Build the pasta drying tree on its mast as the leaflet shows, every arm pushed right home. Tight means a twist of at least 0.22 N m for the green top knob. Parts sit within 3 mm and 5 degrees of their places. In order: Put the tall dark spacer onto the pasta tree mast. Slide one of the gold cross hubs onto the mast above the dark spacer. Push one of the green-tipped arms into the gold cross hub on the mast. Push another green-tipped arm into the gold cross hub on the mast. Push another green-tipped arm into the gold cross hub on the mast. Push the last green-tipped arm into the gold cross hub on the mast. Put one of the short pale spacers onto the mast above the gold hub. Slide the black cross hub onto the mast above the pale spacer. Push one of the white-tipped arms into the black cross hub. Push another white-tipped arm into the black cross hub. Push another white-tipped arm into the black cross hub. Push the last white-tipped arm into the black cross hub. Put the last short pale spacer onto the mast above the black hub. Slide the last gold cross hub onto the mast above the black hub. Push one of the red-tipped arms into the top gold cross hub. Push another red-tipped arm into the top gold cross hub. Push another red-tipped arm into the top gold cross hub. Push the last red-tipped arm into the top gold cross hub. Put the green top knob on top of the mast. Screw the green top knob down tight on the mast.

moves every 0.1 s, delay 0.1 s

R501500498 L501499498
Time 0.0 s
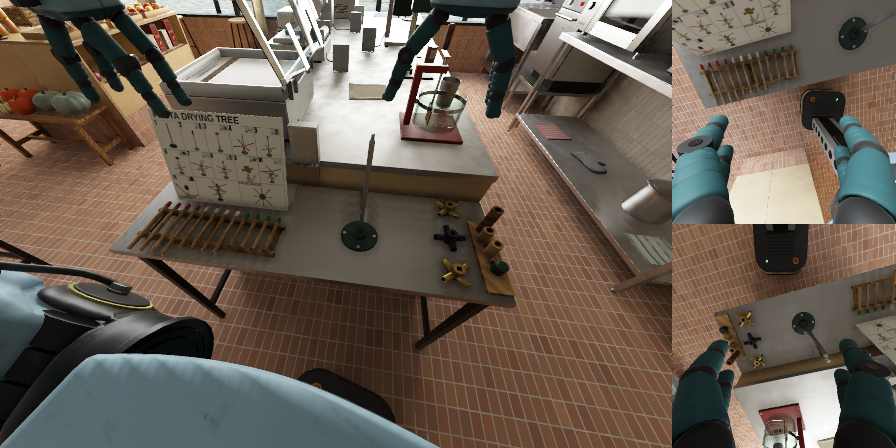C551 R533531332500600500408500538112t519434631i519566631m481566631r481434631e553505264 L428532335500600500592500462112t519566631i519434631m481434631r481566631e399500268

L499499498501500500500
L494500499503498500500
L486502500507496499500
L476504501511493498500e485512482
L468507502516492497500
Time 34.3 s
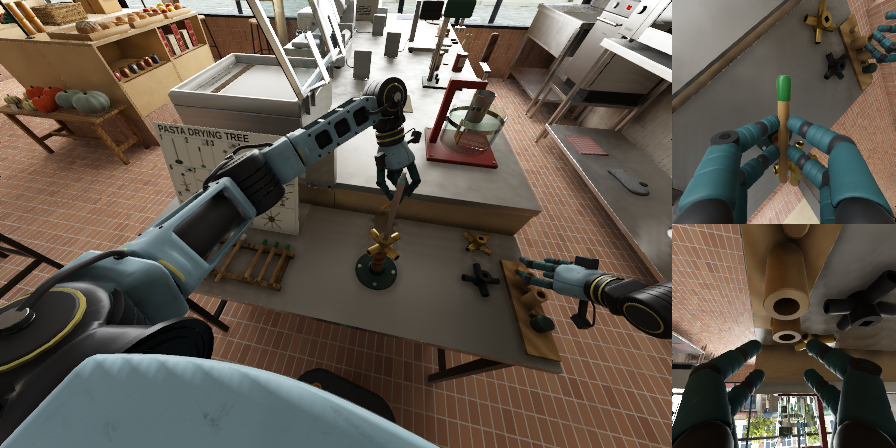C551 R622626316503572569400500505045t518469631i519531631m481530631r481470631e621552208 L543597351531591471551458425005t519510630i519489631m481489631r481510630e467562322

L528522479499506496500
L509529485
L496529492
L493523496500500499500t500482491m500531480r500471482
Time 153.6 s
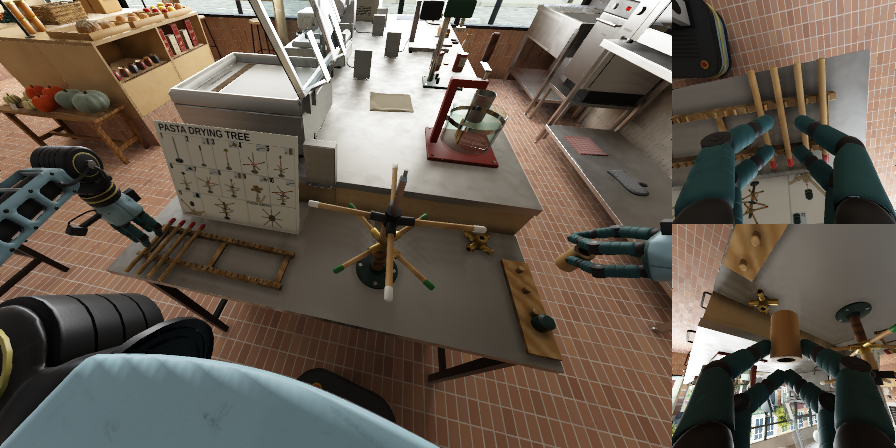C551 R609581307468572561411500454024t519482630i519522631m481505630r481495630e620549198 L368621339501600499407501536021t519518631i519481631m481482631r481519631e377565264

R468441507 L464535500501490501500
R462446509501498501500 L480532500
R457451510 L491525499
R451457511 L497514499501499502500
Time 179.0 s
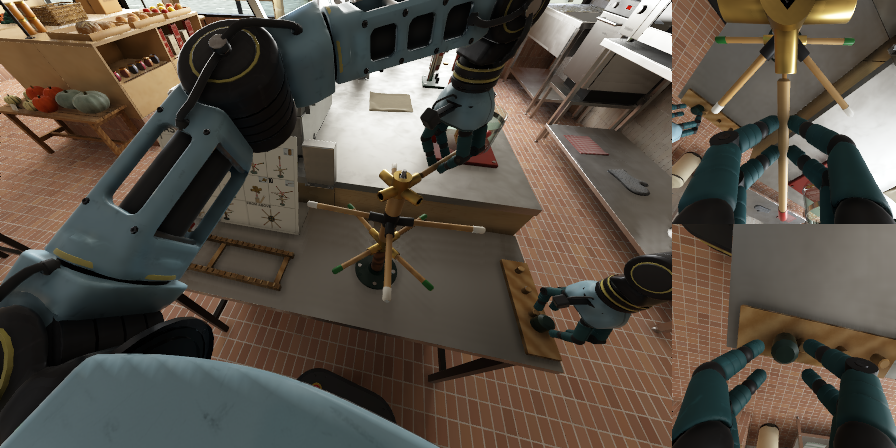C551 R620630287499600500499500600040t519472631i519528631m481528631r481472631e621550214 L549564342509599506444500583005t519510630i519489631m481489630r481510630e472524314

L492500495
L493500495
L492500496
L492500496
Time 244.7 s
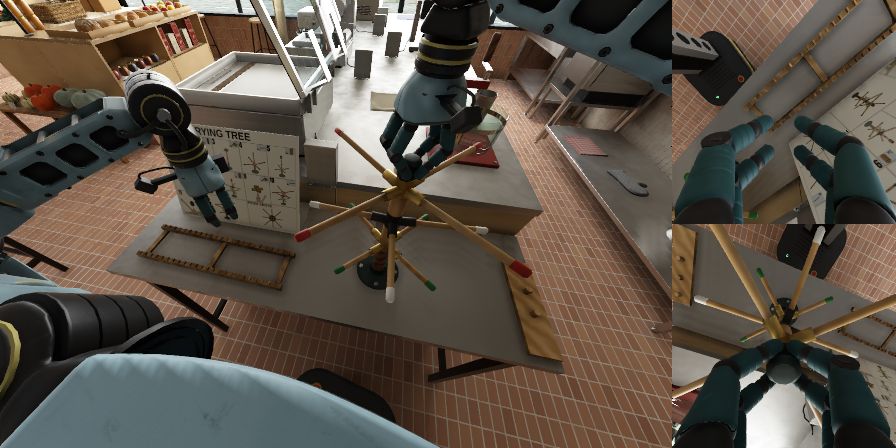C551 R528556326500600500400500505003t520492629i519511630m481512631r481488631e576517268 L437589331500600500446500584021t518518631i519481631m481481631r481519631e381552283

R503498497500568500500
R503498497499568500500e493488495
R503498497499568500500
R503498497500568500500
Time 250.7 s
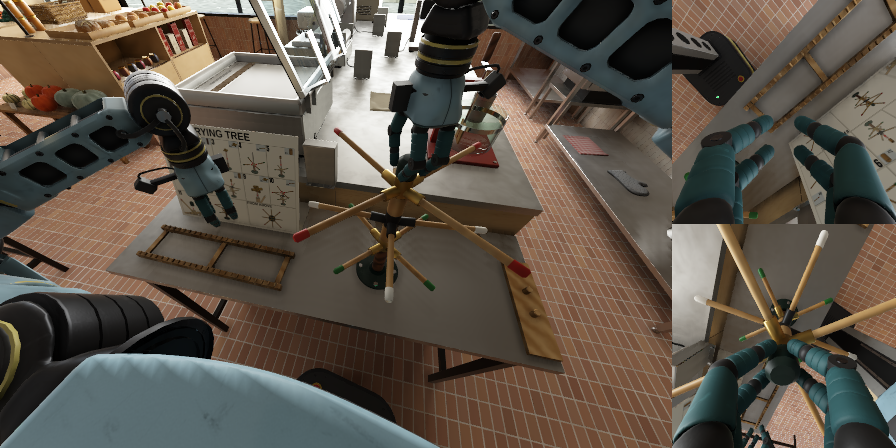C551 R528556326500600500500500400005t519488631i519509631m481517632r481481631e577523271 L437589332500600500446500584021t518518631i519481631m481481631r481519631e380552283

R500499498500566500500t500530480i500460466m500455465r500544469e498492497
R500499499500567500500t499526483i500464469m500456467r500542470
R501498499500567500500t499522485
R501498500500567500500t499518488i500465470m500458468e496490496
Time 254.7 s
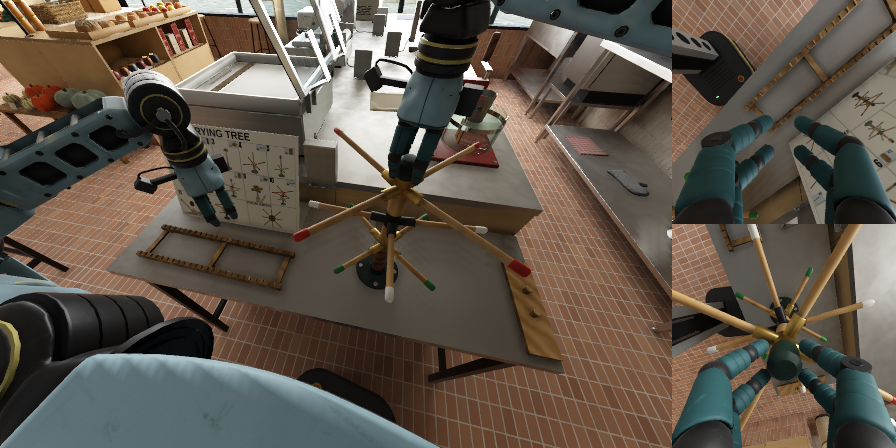C551 R528555326500600500529500596030t519477632i519523631m481523631r481477631e574512266 L437589332500600500446500584021t518518631i519481631m481481631r481519631e381552283

R501499499500433500500
R501500498500433500500
R500500498500433500500e502510506
R500500498499433500500
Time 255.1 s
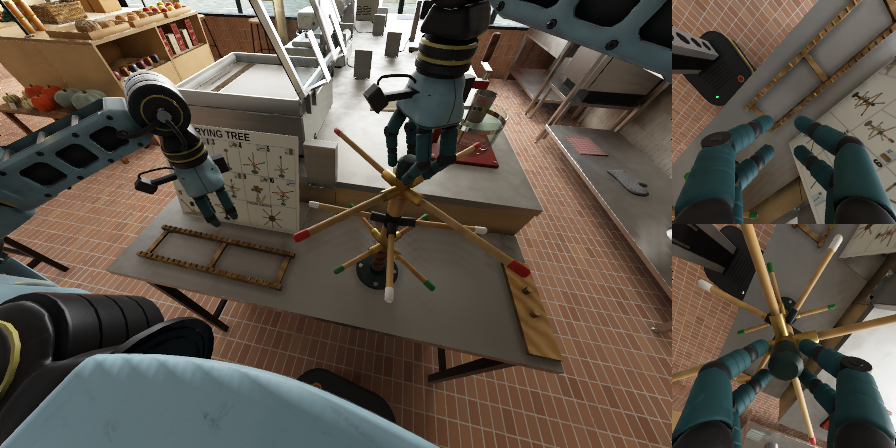C551 R528556326500600500450500587030t519477632i519523631m481523631r481477631e576516268 L437589332500600500446500584021t518518631i519481631m481481631r481519631e381552283

R500500499499433500500
R501500498500433500500e500509506
R501500498500434500500
R501499498500434500500e500506503
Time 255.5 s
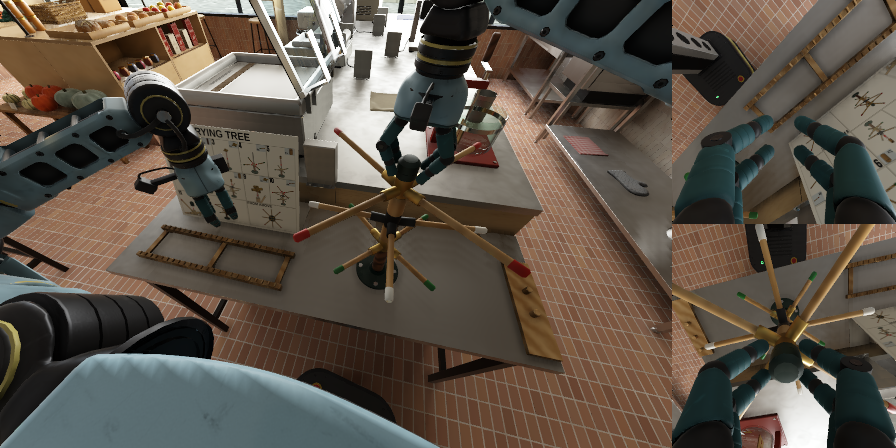C551 R528556326500600500403500523030t519477632i519523631m481523631r481477631e577519269 L437589332500600500446500584021t518518631i519481631m481481631r481519631e381552283

R500499498500433500500
R500499499500433500500
R500500499500433500500e499508504
R501500499500433500500
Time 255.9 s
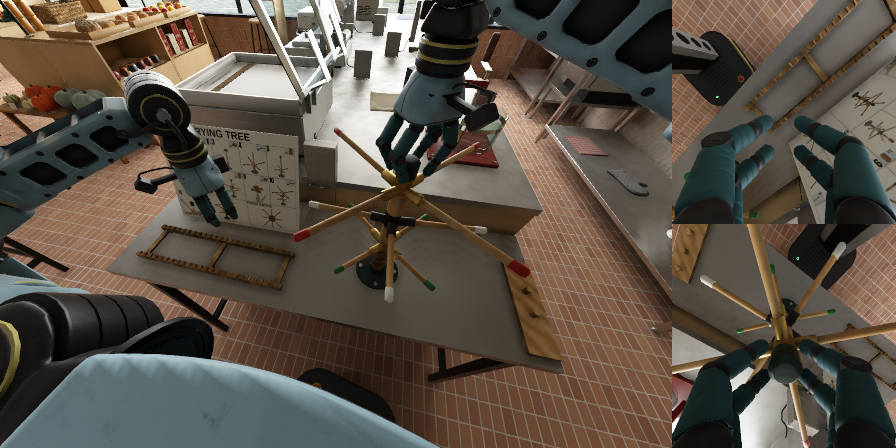C551 R528556326500600500417500445030t519477632i519523631m481523631r481477631e577522271 L437589332500600500446500584021t518518631i519481631m481481631r481519631e381552283

R501500498500433500500e499505502
R501500498500433500500e499499500
R501500498500437500500
R501499498500444500500e499500500
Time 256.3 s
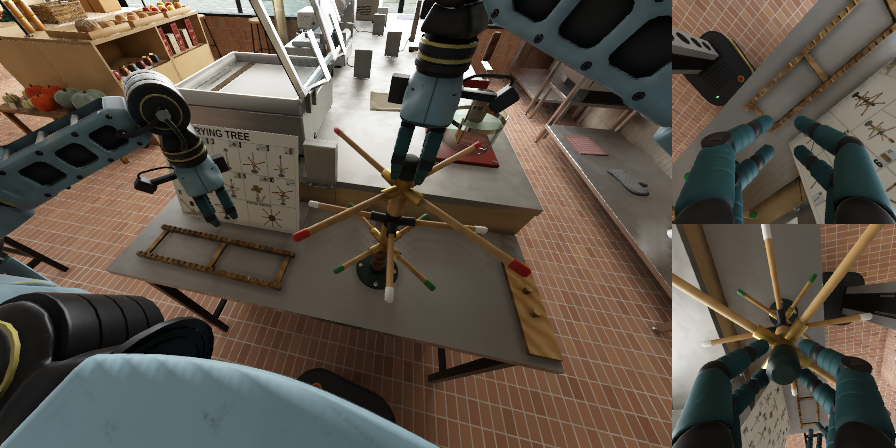C551 R528556326500600500482500402030t519477632i519523631m481523631r481477631e577523271 L437589332500600500446500584021t518518631i519481631m481481631r481519631e381552283

R500500498500454500500t500506500i500494500m500494500r500505500
R500500498501466500500
R500500499501478500500t500506500i500494500m500494500r500505500
Rt500507500i500494500m500494500r500505500
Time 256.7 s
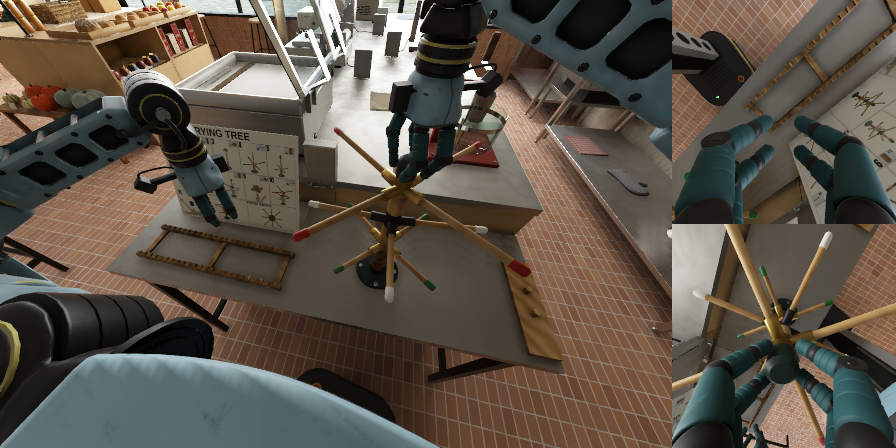C551 R528556326500600500529500404020t519482632i519518631m481518631r481481631e577524272 L437589332500600500446500584021t518518631i519481631m481481631r481519631e381552283

Rt500506500i500494500m500494500r500501500
R501500498t500507500i500494500m500494500
Rt500501499i500494499m500499499
Rt500509496i500490496m500488495r500513496
R501500498500512500500t500521489i500473485m500471484r500531485
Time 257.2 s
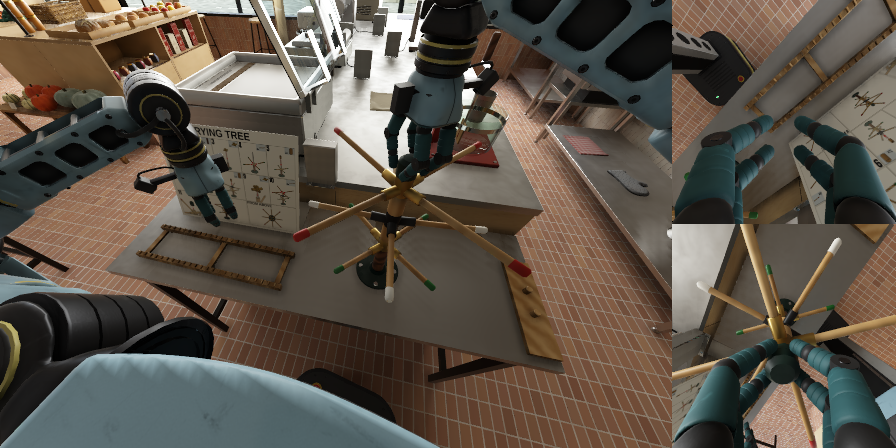C551 R528556326500600500532500405011t519486632i519513632m481516632r481481632e577524272 L437589332500600500446500584021t518518631i519481631m481481631r481519631e381552283

R501500498500534500500t500531481i500461471m500458470r500544470e499495498
R501499498500553500500t500531480i500460468m500456466r500545467
R501498498500564500500t499523486i500465473m500460471r500540472
R501498499500567500500t498522485i500462469m500458467r500543467e498492497
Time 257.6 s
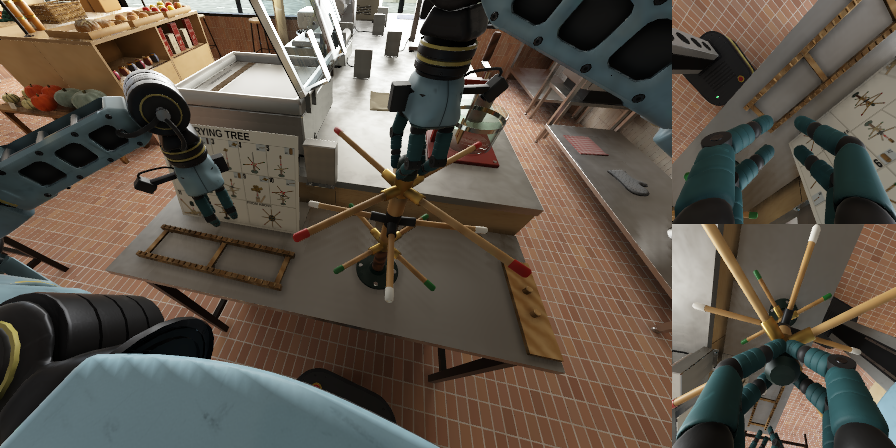C551 R528556326500600500491500400000t521497627i519508629m481512630r481484631e577523271 L437589332500600500446500584021t518518631i519481631m481481631r481519631e381552283

R501498499500568500500
R502498499500567499500i500462468e496489496
R502498499500567499500
R502498499500567499500
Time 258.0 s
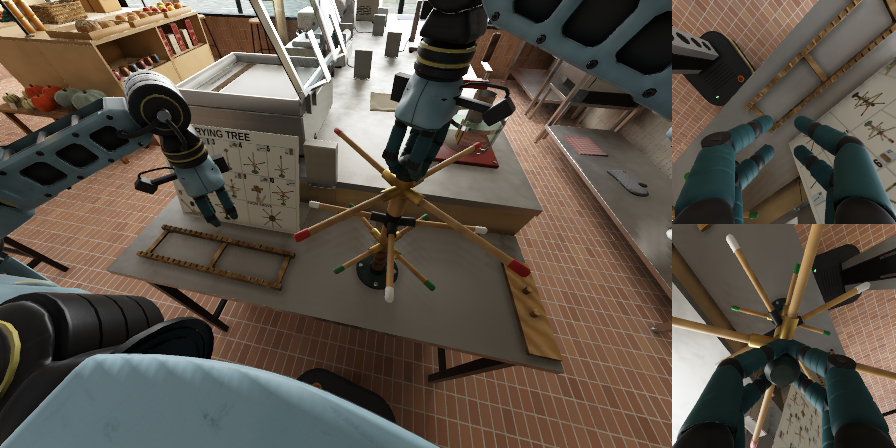C551 R528556326500600500421500439000t521497627i519508630m481513631r481485631e577520270 L437589332500600500446500584021t518518631i519481631m481481631r481519631e381552283

R503498499500568500500e496490496
R503498499500568500500
R504498499500568500500
R504498499500567500500e495489495
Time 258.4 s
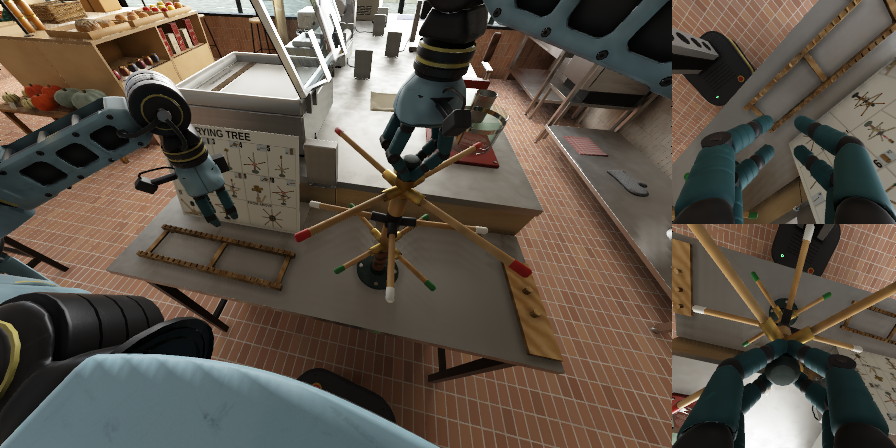C551 R528556326500600500401500516000t521497627i519508630m481513631r481485631e576517268 L437589332500600500446500584021t518518631i519481631m481481631r481519631e381552283

R504498498500567500500e494488495
R504498498500567500500e493488494
R504498498500568500500e493490495
R504498497500568500500e493490495
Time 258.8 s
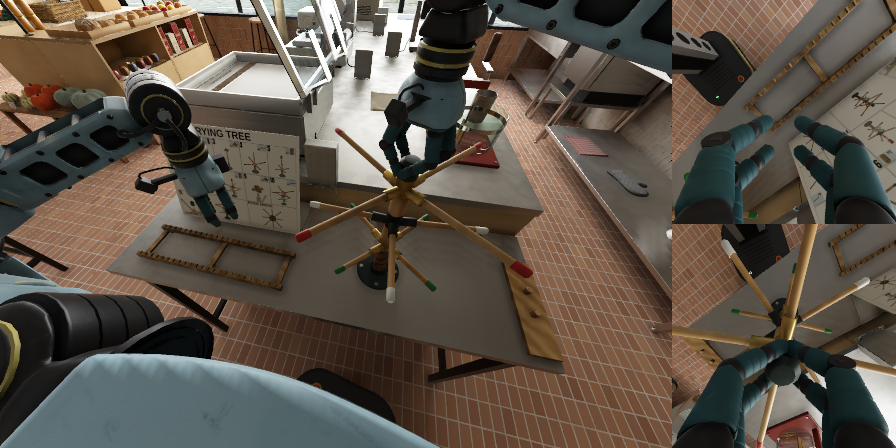C551 R528556326500600500443500582000t521497627i519508630m481513631r481485631e575513266 L437589331500600500446500584021t518518631i519481631m481481631r481519631e381552283

R505498497500568500500e493490495
R504498497500567500500e493490495
R504498496500567500500e492489495
R504497496500567500500e492489494
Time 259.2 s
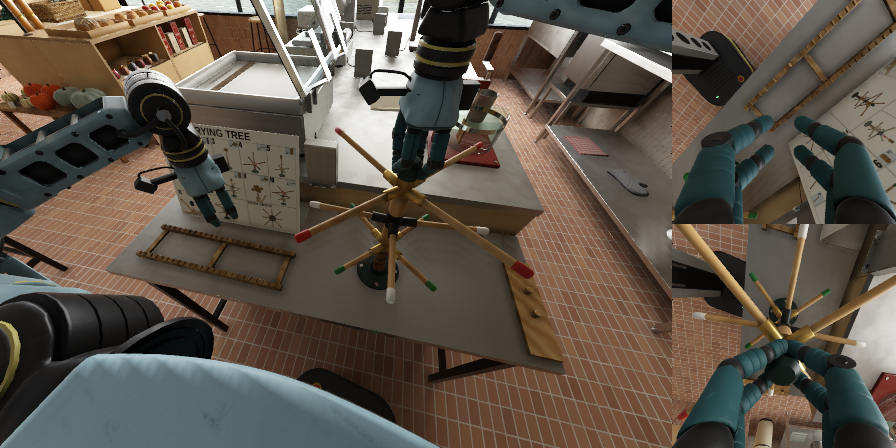C551 R528556326501600500521500598000t521497627i519508629m481513630r481485631e573509263 L437589331500600500446500584021t518518631i519481631m481481631r481519631e381552283

R504497496500568500500e490489493
R503497495500568500500e490490493
R503497495501567500500e492492495
R503497495501567500500e495495497
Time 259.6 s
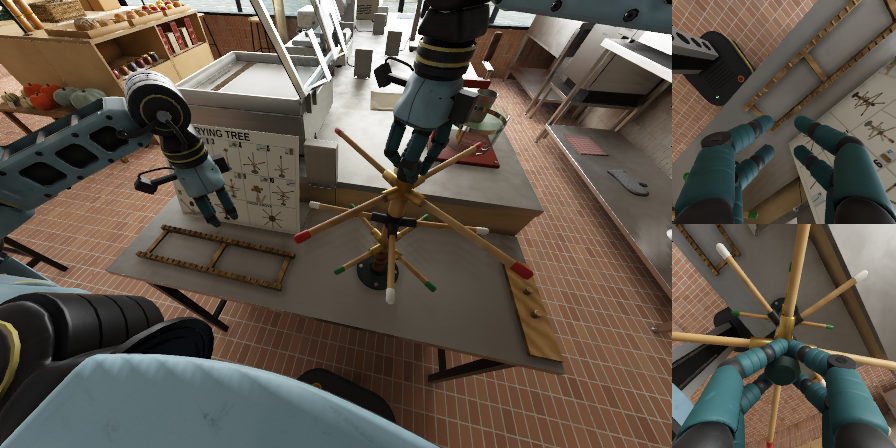C551 R528556326500600499586500551000t521497627i519508629m481512630r481485631e570505261 L437589331500600499446500584021t518518631i519481631m481481631r481519631e381552282

R502497495501567500500e497498499
R502497495500567500500e497499500
R501497495500567500500e494496498
R501497496501556500500t498518488i500466473m500462472r500540472
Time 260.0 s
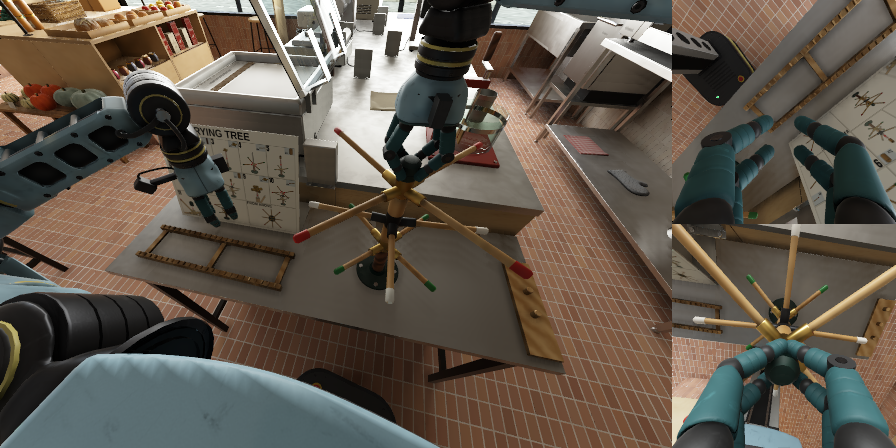C551 R528556326500600499596500473000t521497627i519508629m481512630r481484631e569504260 L437589331500600500446500584021t518518631i519481631m481481631r481519631e381552282

R501497496501535500500t499504496i500483488m500478487r500525487
Rt499486503i500506500m500502499r500502499
Rt499481504i500515502m500511501r500493500
R500497497500488500500t499479504i500518502m500512501r500493500
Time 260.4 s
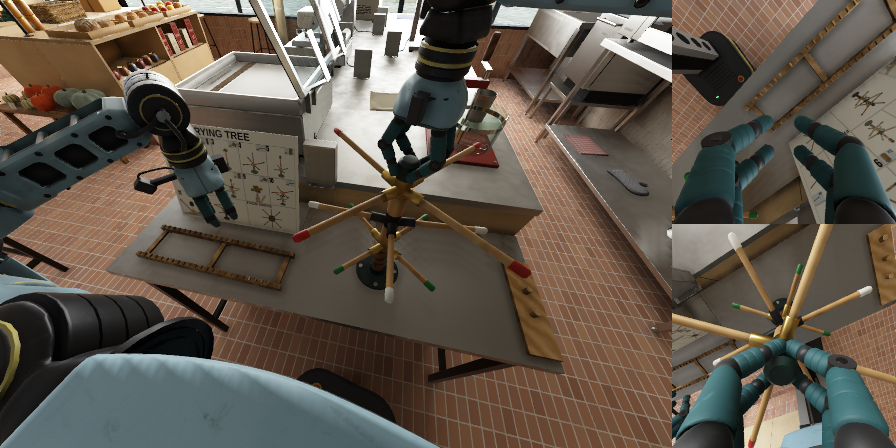C551 R528556326500600500577500437001t521492628i519509629m481514630r481482631e568503260 L437589331500600500446500584021t518518631i519481631m481481631r481519631e380552283

R500498498500465499500t498482503i500517502m500512501r500494500
R500500499500445500500t498493501i500506501m500505500r500497500e506510508
R501501500500436500500t499501500i500501500m500501500r500499500
R501500499500434500500t500504500i500498500r500501500
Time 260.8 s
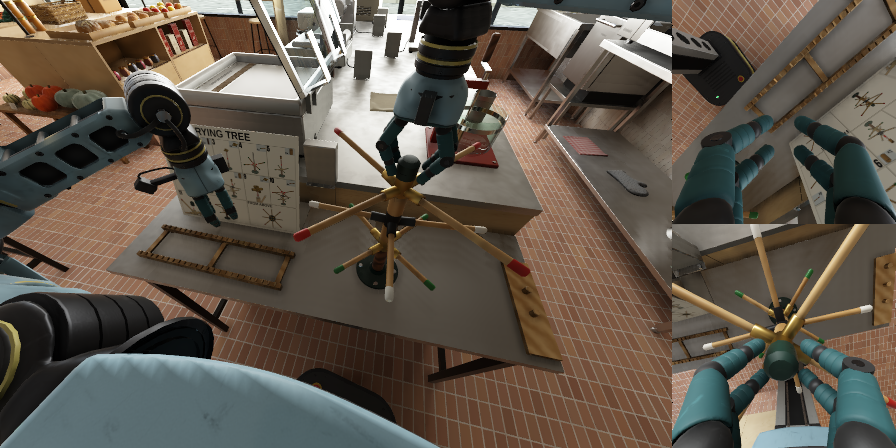C551 R528556327500600500597500475037t519472632i519525631m481525631r481476631e570506262 L437589332500600500446500584021t518518631i519481631m481481631r481519631e381552283

R501499498500433500500i500498500m500498500e507511506
R501499498500433500500m500499500
R500500498500433501500
R500500499500433501500e506512507
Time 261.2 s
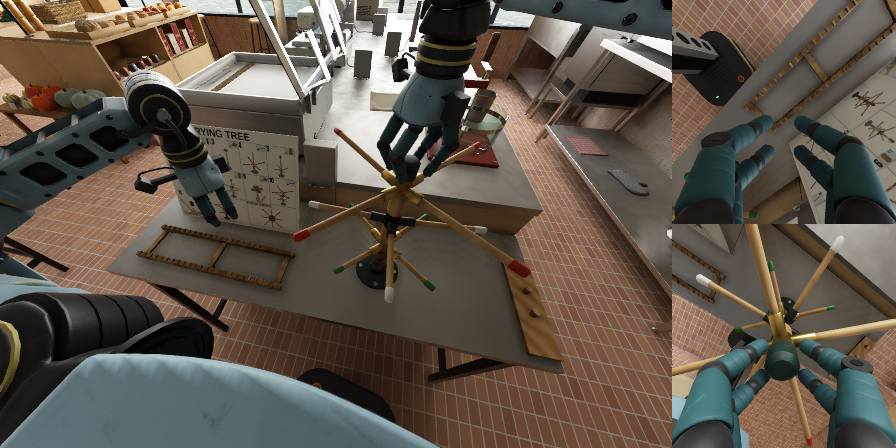C551 R528556326501600500584500554031t519476632i519524631m481523631r481477631e572510265 L437589332500600500446500584021t518518631i519481631m481481631r481519631e381552283

R501500499500433501500
R502500498500434500500
R501499498500434500500e503510506
R501499498500433500500
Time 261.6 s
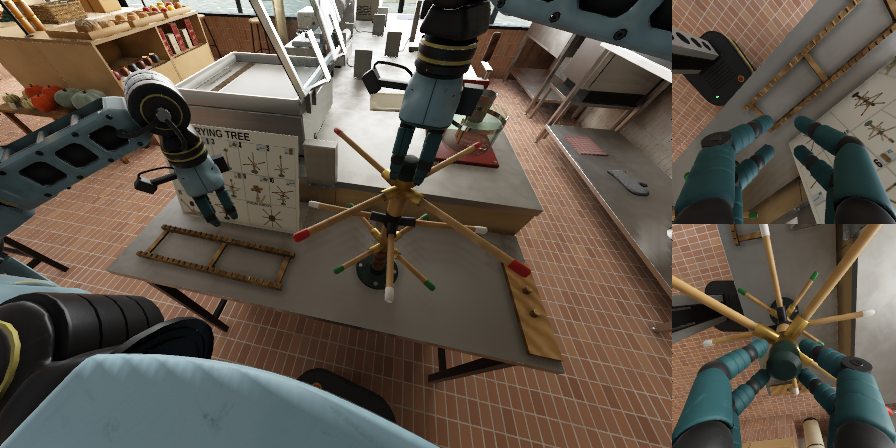C551 R528556326500600500519500598031t519476632i519523631m481523631r481477631e575514267 L437589332500600500446500584021t518518631i519481631m481481631r481519631e381552283

R500499499500433500500
R500500499500433500500e501510506
R501500499500433500500
R501500498500433500500
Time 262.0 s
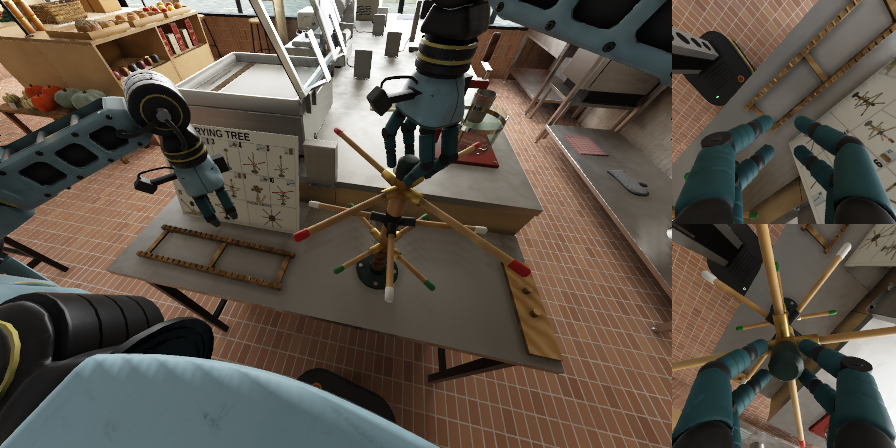C551 R528556327500600500441500581031t519476632i519523631m481523631r481477631e576517268 L437589332500600500446500584021t518518631i519481631m481481631r481519631e381552283

R501500498500433500500e501508505
R500500498500434500500
R500499498500434500500
R500499498500433500500e499508504
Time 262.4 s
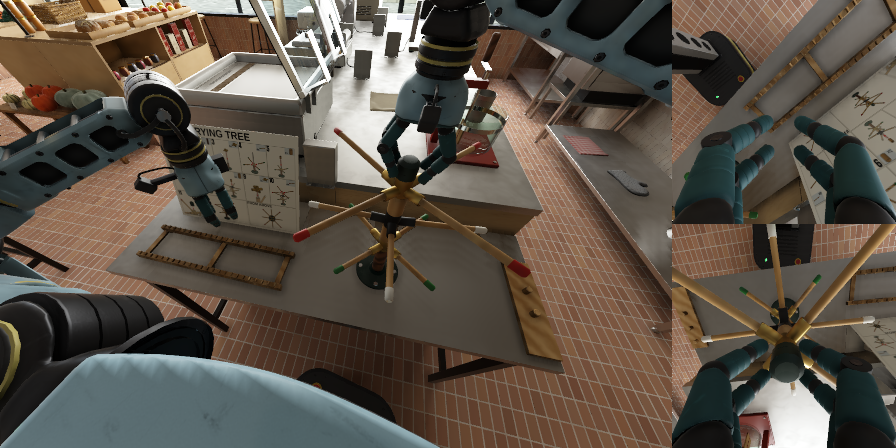C551 R528556326500600500401500513031t519476632i519523631m481523631r481477631e577520270 L437589332500600500446500584021t518518631i519481631m481481631r481519631e381552283

R501500499500433500500
R501500499500433500500
R501500498500433500500e499507504
R500499498500433500500
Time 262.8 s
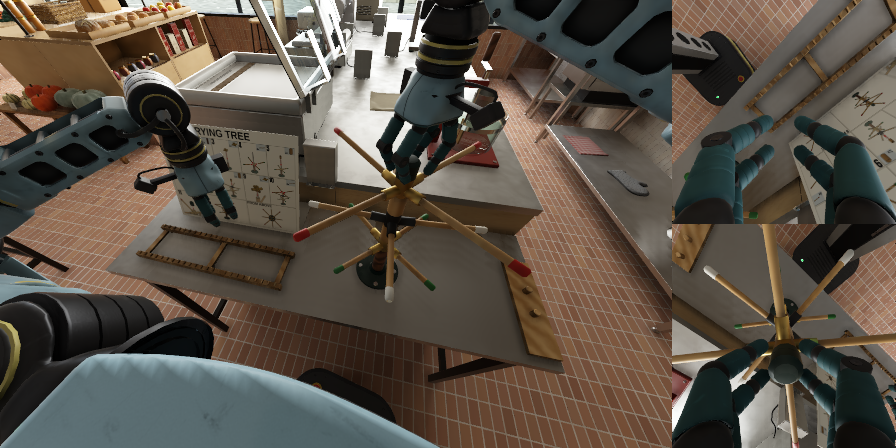C551 R528556327500600500423500436031t519476632i519523631m481523631r481477631e577523271 L437589332500600500446500584021t518518631i519481631m481481631r481519631e381552283

R500500498500433500500e499498499
R500500498501437500500
R501499498501444500500
R501500498500454500500t500506500i500495500m500495500r500505500e500502501
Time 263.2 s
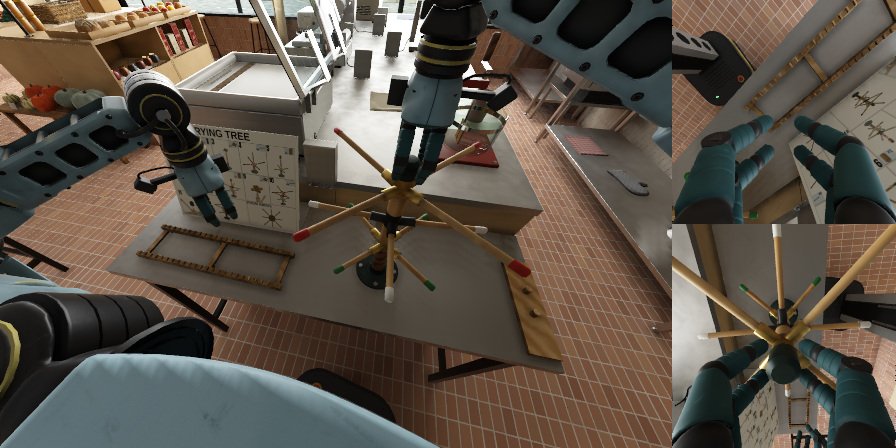C551 R528556326500600500491500400031t519476632i519523631m481523631r481477631e577523272 L437589332500600500446500584021t518518631i519481631m481481631r481519631e381552283

R501500499500466500500
R501500499500478500500t500506500i500495500m500495500r500505500
Rt500506500i500495500m500495500r500505500
Rt500506500i500495500m500495500r500501500
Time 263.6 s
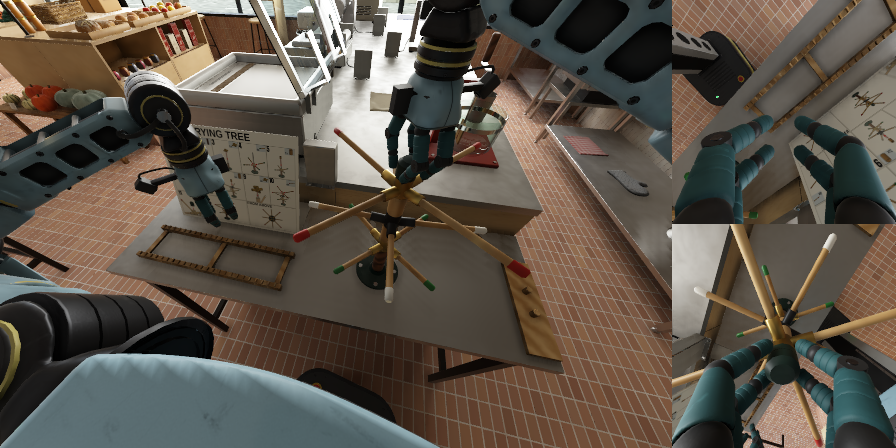C551 R528556326500600500531500405020t519483632i519518631m481519631r481480631e577524272 L437589332500600500446500584021t518518631i519481631m481481631r481519631e381552283

Rt500506500i500495500m500495500
Rt500501499i500495500m500499500
Ri500495500
R500500498500512500500i500494500
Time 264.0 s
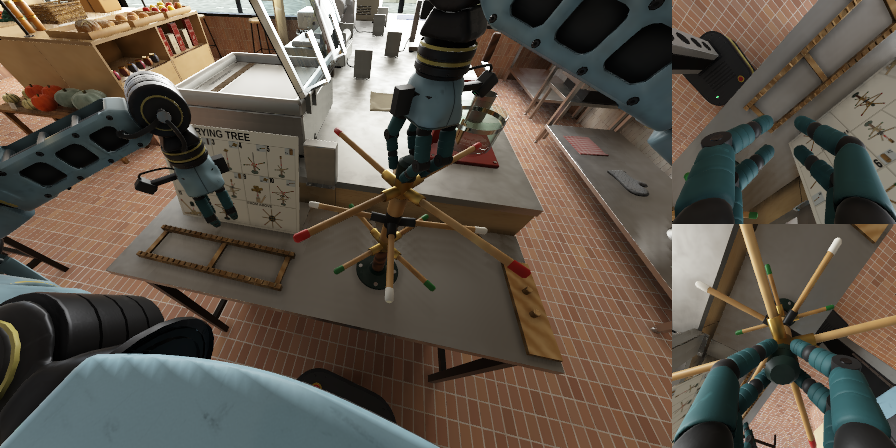C551 R528556326500600500532500405012t519485632i519513631m481516632r481480632e577524272 L437589331500600500446500584021t518518631i519481631m481481631r481519631e381552283

R500500498501534500500t500508498i500492497m500490497r500510497
R500500498501553500500t500520491i500475486m500472486r500528487e499495498
R501499498500564500500t499529483i500463472m500460473r500540475
R501499499500566500500t499529481i500459465m500457466r500544468e497491496
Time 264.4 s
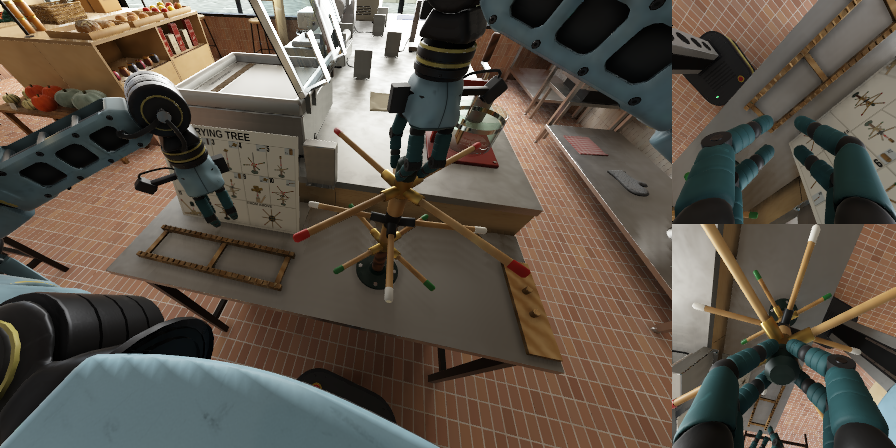C551 R528556326500600500490500400002t520491630i519509631m481514631r481483631e577523271 L437589332500600500446500584021t518518631i519481631m481481631r481519631e380552283

R501499499500567500500t499523484i500461467m500458467
R501498499500567500500i500463468
R502498500500567500500t498522485e497491497
R502498500500567500500r500542469
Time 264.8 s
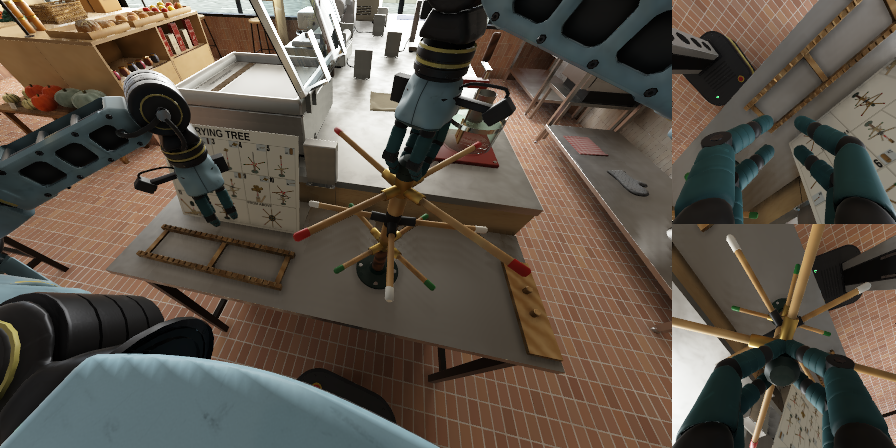C551 R528556326500600500421500439000t520496627i519507630m481513630r481484630e577520270 L437589332500600500446500584021t518518631i519481631m481481631r481519631e381552283

R503498500500567499500e495489495
R503498500500568500500
R504498499500568500500e495489495
R504498499500568500500e495489495
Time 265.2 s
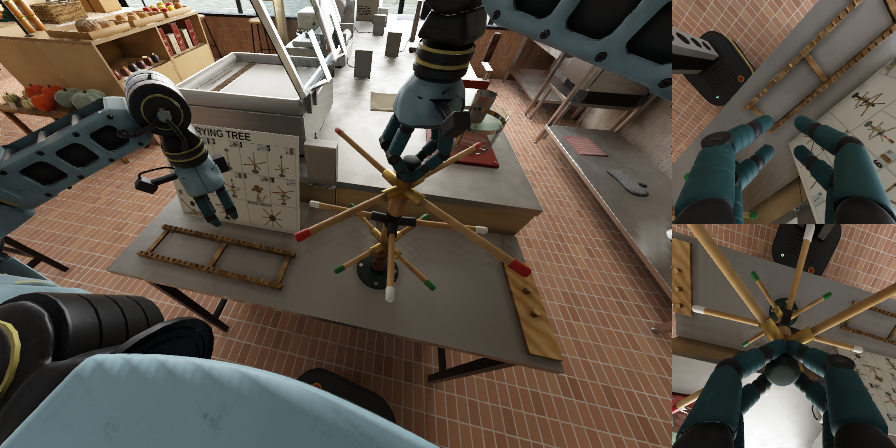C551 R528556326500600500401500516000t520496627i519507630m481513630r481484630e577517268 L437589332500600500446500584021t518518631i519481631m481481631r481519631e381552284

R504498499499567500500e494489495
R505498499499561500500e494491496
R505498498500550500500
R505498498500540500500
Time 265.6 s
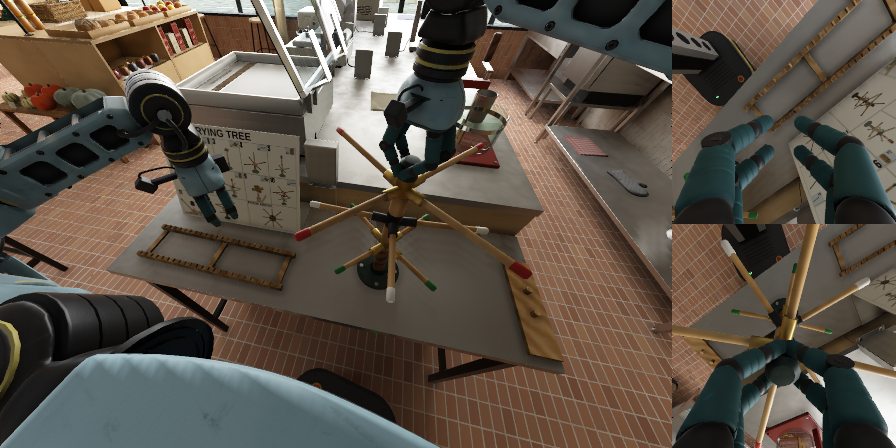C551 R528557326500600500440500580000t520496627i519507630m481513630r481484630e575513266 L437589331500600500446500584021t518518631i519481631m481481631r481519631e382552283

R505498497500535500500
R505498497500533500500
R505498497500533500500e496494497
R505498497500533501500e495493497
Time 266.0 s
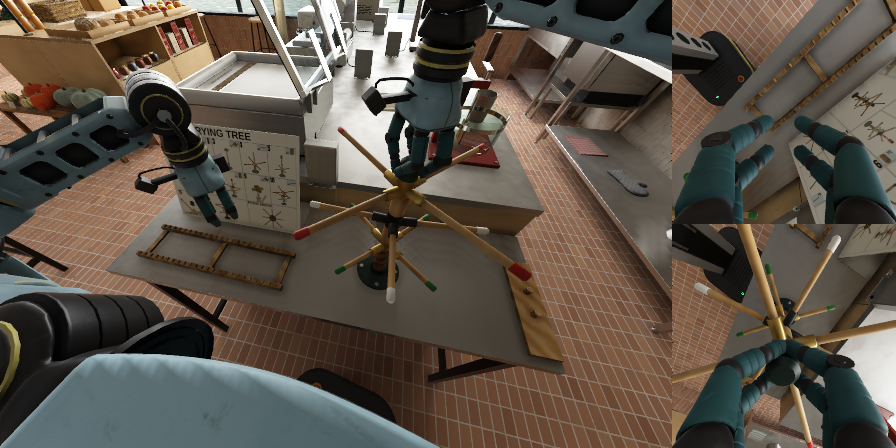C551 R528556326501600500479500598000t520496627i519507630m481513631r481484630e575512265 L437589331500600500446500584021t518518631i519481631m481481631r481519631e382552283

R505498496500533501500
R505498496500534501500
R505498496500534500500
R505497496500530500500
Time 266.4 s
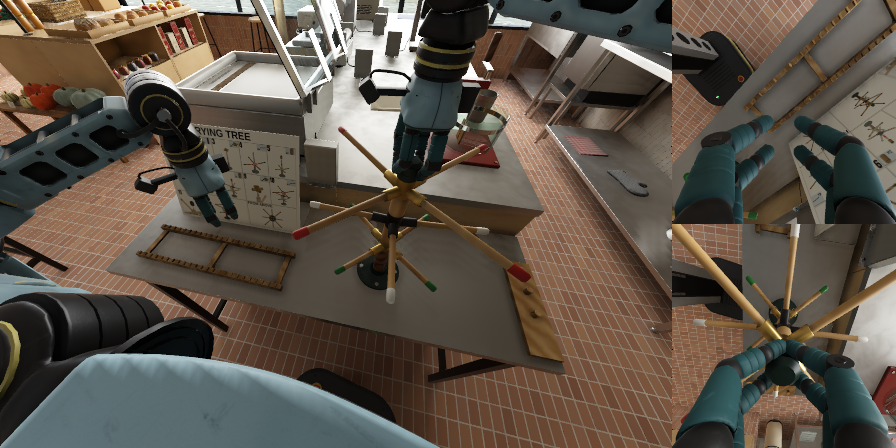C551 R528557326500600500519500598000t520496627i519507629m481513631r481484630e574510264 L437589331500600499446500584021t518518631i519481631m481481631r481519631e381552283

R504497495500522500500
R502499497500498500500
hold
hold
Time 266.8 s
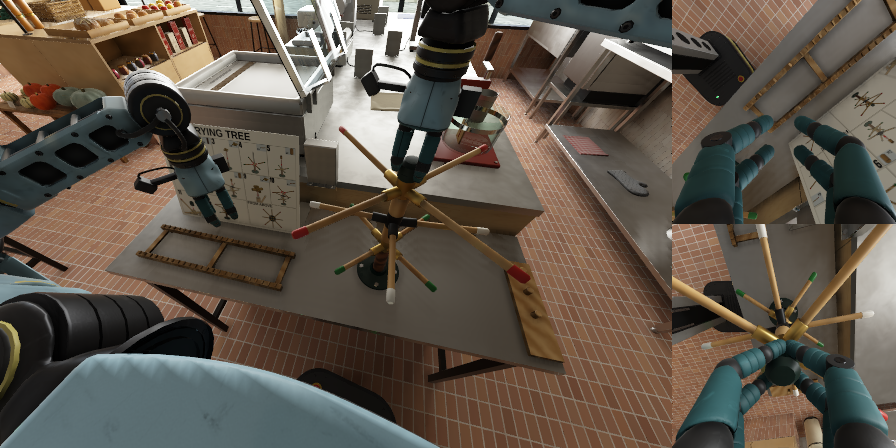C551 R528557326501600500534499594000t520496627i519507629m481513630r481484630e573510264 L437589331500600500446500584021t518518631i519481631m481481631r481519631e381552283

hold
hold
R501499498500500500500
hold
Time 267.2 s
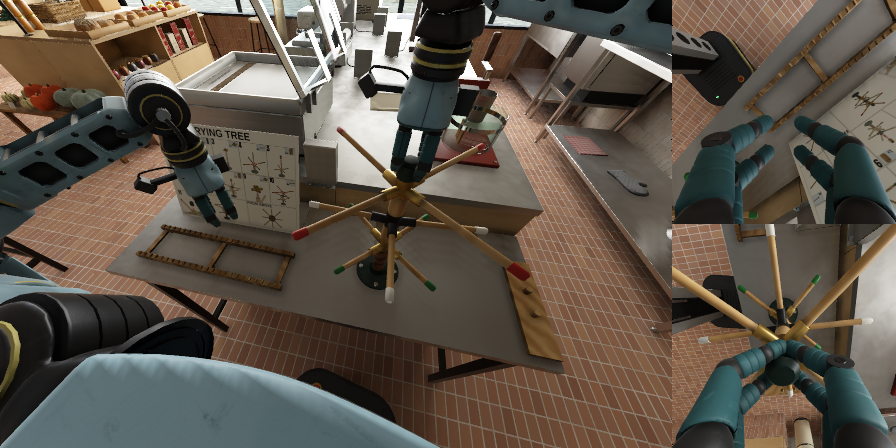C551 R527557327501600500532499595000t520496627i519507629m481513630r481484630e572510264 L437589331500600500446500584021t518518631i519481631m481481631r481519631e381552283

hold
hold
R501499498500500500500
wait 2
Rt498521485i500464468
Rt498520485i500465468
Rt499517487i500467472m500461471r500540472
R501499497500499501500t499504496i500483488m500476486r500525487
R502499497t499485503i500508500m500501498r500502498
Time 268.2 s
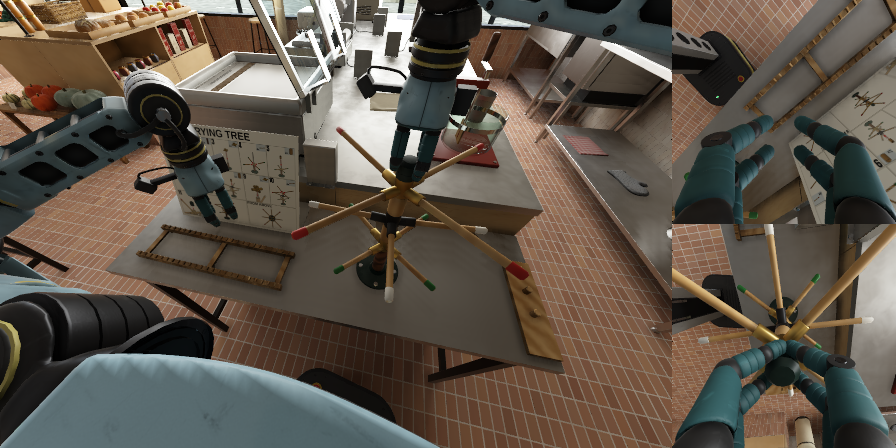C551 R527557327502600500532499595000t520495626i519507629m481513630r481484630e571510265 L437589331500600500446500584021t518518631i519481631m481481631r481519631e381552283

Rt499478505i500520503m500512501r500491501
Rt499475505i500522503m500514501r500491501
Rt499478504i500519502m500514501r500491501
Rt499494500i500507500m500506500r500496500
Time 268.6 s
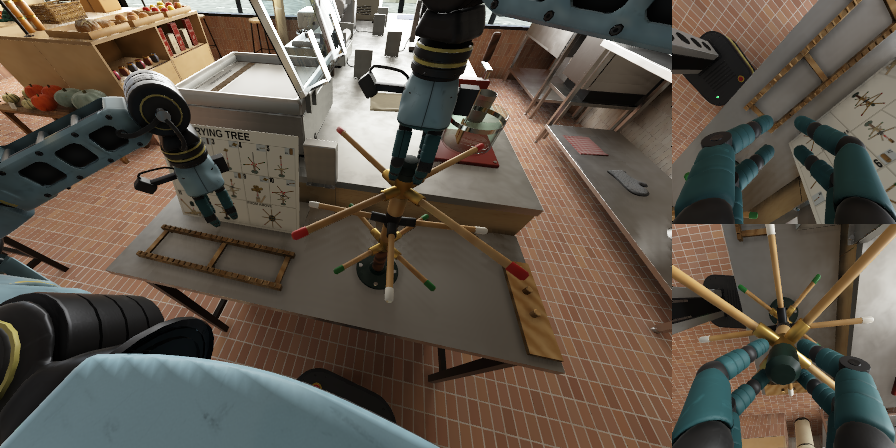C551 R527556327501600500532500595040t520471631i519527632m481525631r481475631e572510265 L437589332500600500446500584021t518518631i519481631m481481631r481519631e381552283

R500500499t499502500i500500499m500501500r500499500
R500497499t499505500i500497500m500498500r500501500
R500492498t500504500i500497500
R502482497501499501500
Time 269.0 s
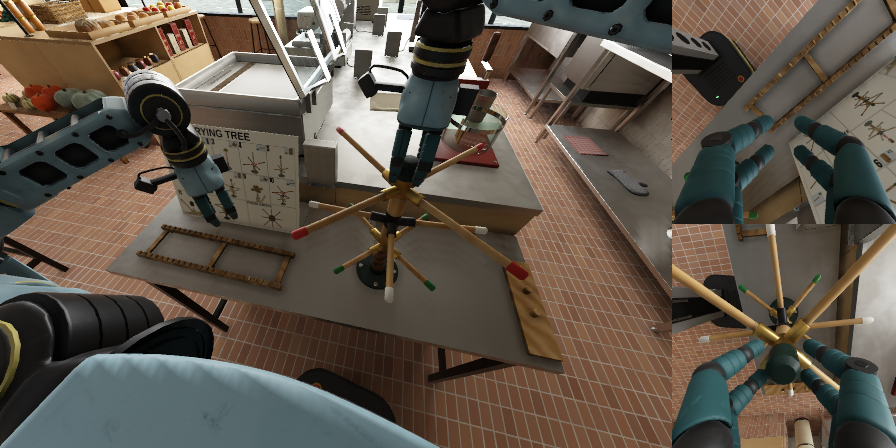C551 R527556327501600500531500595037t519473631i519527631m481526631r481474631e572510265 L437589332500600500446500584021t518518631i519481631m481481631r481519631e381552283

R505471497i500498500
R515468496500500501500t500501500i500499500
R532476495
R548489493e527497486
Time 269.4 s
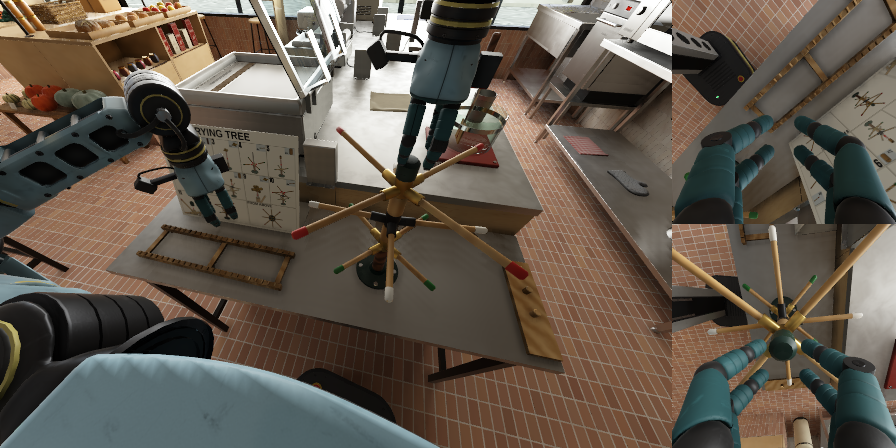C551 R532546326500600500531500595035t519475631i519525631m481525631r481475631e573508263 L437589332500600500446500584021t518518631i519481631m481481631r481519631e381552283

R559500491e536500482
R562505490e538503481
R562507490e537507481
R562508490e535508481
